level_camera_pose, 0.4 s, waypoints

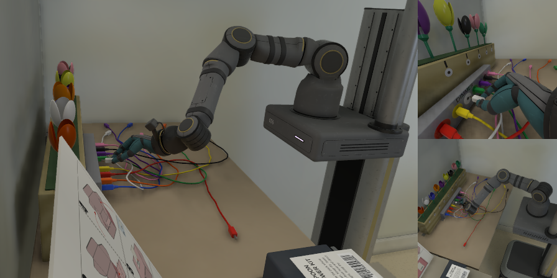R -195 371 850, -75 61 -27, -37 -4 93, 0, tips 17 29 104, 16 47 106, 6 38 53. Base. Camera 413, 3 33 94, 100 -10 0
R451593463425561473463496593000t500500500i500500500m500500500 B500500500

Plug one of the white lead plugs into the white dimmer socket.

R450594462428564474467501594000t500518493i501481491
